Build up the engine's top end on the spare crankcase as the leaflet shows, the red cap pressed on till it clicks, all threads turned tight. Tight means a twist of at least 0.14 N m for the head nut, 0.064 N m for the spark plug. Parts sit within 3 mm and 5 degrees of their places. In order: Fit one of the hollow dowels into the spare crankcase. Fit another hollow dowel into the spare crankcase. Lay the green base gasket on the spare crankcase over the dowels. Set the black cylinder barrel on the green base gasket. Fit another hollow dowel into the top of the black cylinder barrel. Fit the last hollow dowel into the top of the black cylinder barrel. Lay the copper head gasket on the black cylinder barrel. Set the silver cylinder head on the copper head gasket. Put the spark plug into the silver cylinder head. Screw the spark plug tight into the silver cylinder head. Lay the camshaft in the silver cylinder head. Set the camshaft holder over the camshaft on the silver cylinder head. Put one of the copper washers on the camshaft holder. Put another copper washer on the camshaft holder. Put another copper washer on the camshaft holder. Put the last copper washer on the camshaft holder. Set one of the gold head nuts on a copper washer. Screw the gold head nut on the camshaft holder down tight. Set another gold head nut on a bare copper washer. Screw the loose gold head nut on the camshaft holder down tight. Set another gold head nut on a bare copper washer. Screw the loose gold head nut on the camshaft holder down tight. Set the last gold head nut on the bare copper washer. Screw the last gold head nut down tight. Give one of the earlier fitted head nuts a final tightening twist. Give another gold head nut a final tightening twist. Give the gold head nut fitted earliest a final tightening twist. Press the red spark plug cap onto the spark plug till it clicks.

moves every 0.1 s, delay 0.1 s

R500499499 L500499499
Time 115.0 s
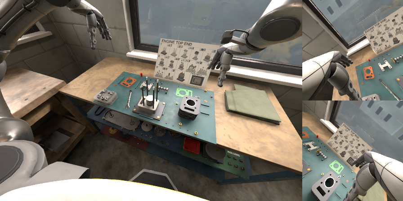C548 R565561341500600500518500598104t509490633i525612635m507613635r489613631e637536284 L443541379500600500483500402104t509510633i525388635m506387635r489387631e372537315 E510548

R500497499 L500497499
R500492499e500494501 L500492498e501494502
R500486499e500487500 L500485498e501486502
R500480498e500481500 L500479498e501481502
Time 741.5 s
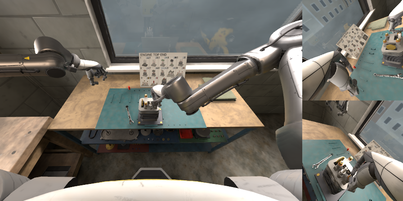C550 R506614343498600504456496590000t518539623i520558622m507548567r488547560e601530326 L427594364500600500442500419014t516470623i518428624m507453580r489456571e355524279 E500550

Rt502515494
R501499499t502515494
Rt502516493
Rt502515493
Rt502515493
Rt502515493
Rt501513494i501491495m500500501r501499501
Rt500504497i499500498m500499506r501498505
Rt499496499i498508501m499501508r501497510
Rt499493499i498511501m499499510
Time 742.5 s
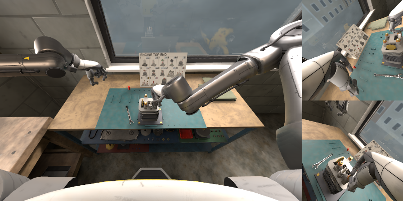C550 R506614342498600503456496590000t518539622i520559622m507547570r489545563e601530326 L427594364500600500442500419014t516470623i518428624m507453580r489456571e355524278 E500550

Rt499493500m499500508r500499506
Rm500499505
hold
hold
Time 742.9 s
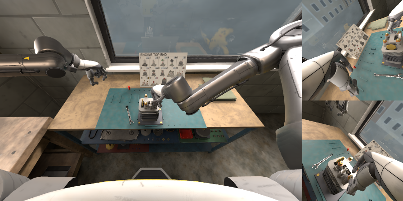C550 R506614343498600504457496590010t517532622i518570624m507547580r489544571e601530326 L427594364500600500442500419013t516470623i518428624m507453580r489456571e355524278 E500550

hold
R501503499500495500500
R501505500500490500500
R501505500500487500500
R502503500500488500500
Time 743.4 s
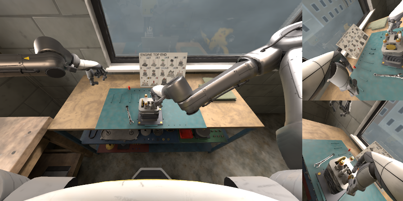C550 R506615343498600503448496585010t517532622i518570624m507547580r489544571e604531325 L427594364500600500442500419013t516470623i518428624m507453580r489456571e355524278 E500550

R502502499500493500500
R501500499500497500500
hold
Rt500501500i500499500
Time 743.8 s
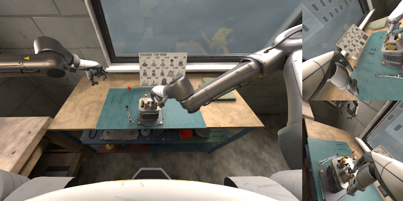C550 R506616343498600503440497580010t517532622i518570624m507547580r489544571e605531324 L427594364500600500442500419013t516470623i518428624m507453580r489456571e355524278 E500550

Rt501504500i501495500
hold
Rt500504500i500495500
Ri499499500
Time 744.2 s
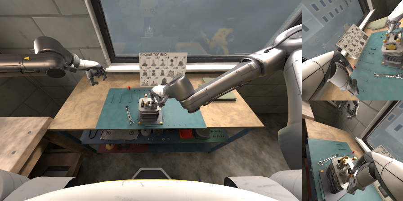C550 R506616343498600503440497580005t517535622i519565624m507547580r489544571e605531324 L427594364500600500442500419013t516470623i518428624m507453580r489456571e355524278 E500550

Rt500502499i500498499m500500499
Rt500505498i501495497m500500497r500500497
Rt500506498i501494497m500500496
Rt501507498i501495498r500500497
Rt500507499m500500497r500500497
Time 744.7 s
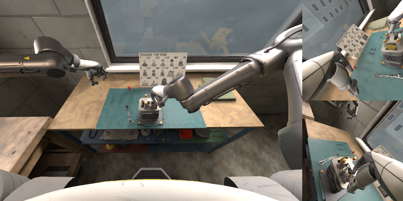C550 R506616343498600503440497580002t517537622i519562622m507547577r489544568e605531324 L427594364500600500442500419013t516470623i518428624m507453580r489456571e355524278 E500550

Rt500507498m500500497r500500497
Rt500506498m500500497r500500497
Rt500506498i500496499m500500497r500501497
Rt500506498m500500497r500501497
